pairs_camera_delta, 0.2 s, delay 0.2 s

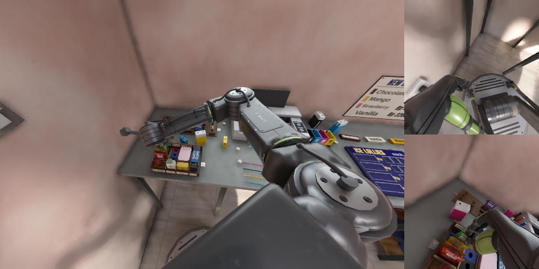R -185 43 638, -12 63 77, 8 -76 64, 0, tips 15 40 124, 24 53 125, 6 52 125, -10 42 56, -22 42 51. L -205 607 512, 67 53 52, 53 15 -84, 96, tips 15 12 123, 21 -106 124, 4 -106 125, -13 -107 122, -28 -104 102. Base. Head -33 48. Camera 1419, 0 -67 -74

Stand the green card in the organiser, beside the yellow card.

R: position x=-11 y=+6 z=+9 rotation rx=-0.4 ry=+4.1 rz=-3.7 thumb thumb_x=+0 thumb_y=+10 thumb_z=-3 index index_x=-1 index_y=-3 index_z=-2 middle middle_x=+0 middle_y=-6 middle_z=-3 ring ring_x=+0 ring_y=+1 ring_z=+0 little little_x=+1 little_y=+0 little_z=+0 | L: position x=-1 y=+0 z=+0 rotation rx=+0.0 ry=+0.1 rz=-0.1 | base forward=+0 left=+0 turn_left=+0.0
